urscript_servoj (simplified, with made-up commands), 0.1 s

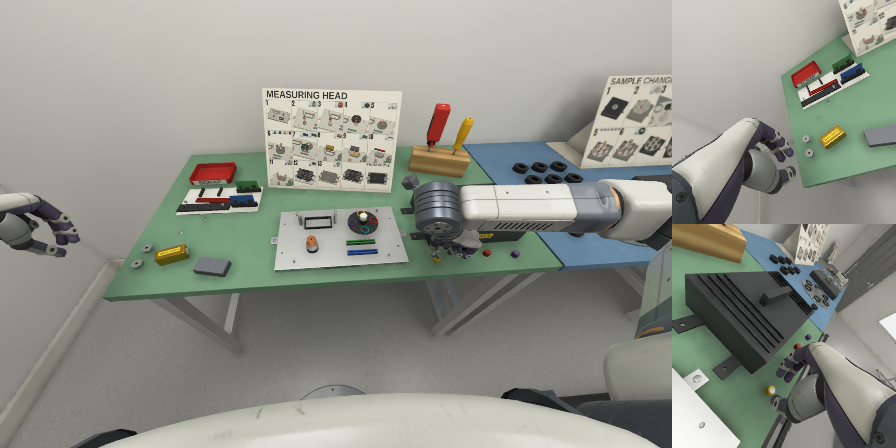R joints 91 55 -103 130 64 -113 149, 419 -291 48, 0 0 -100, 25 -97 0, 26, tips 15 26 124, 23 67 125, 6 67 125, -10 40 66, -21 39 60. L joints 95 105 -77 128 78 -75 37, 395 455 188, 0 0 -100, -98 -21 0, 12, tips 15 -33 124, 24 -61 126, 6 -61 125, -10 -40 66, -22 -39 60. Torso joints 619. Base. Head -5 49. Camera 128 -6 507, 65 -5 -76, -8 -100 0
right: servoj([1.5969, 0.9661, -1.8052, 2.2754, 1.1187, -1.9646, 2.5987])
right: rq_move(187)
right: set_thumb([0.015, 0.026, 0.124])
right: set_index([0.023, 0.067, 0.125])
right: set_middle([0.006, 0.067, 0.125])
right: set_ring([-0.010, 0.040, 0.066])
right: set_little([-0.021, 0.039, 0.060])
left: servoj([1.6532, 1.8322, -1.3374, 2.2427, 1.3670, -1.3027, 0.6406])
left: rq_move(222)
left: set_thumb([0.015, -0.033, 0.124])
left: set_index([0.024, -0.061, 0.126])
left: set_middle([0.006, -0.061, 0.125])
left: set_ring([-0.010, -0.040, 0.066])
left: set_little([-0.022, -0.039, 0.060])
set_torso([0.619])
set_base([0.000, 0.000, 0.0000])
set_head([-0.0797, 0.8562])

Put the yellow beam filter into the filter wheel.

right: servoj([1.5775, 0.9635, -1.8162, 2.2694, 1.0937, -1.9504, 2.6000])
right: set_index([0.024, 0.067, 0.125])
left: servoj([1.6525, 1.8301, -1.3372, 2.2431, 1.3657, -1.3036, 0.6414])
left: rq_move(221)
left: set_index([0.024, -0.061, 0.125])
left: set_little([-0.021, -0.039, 0.060])
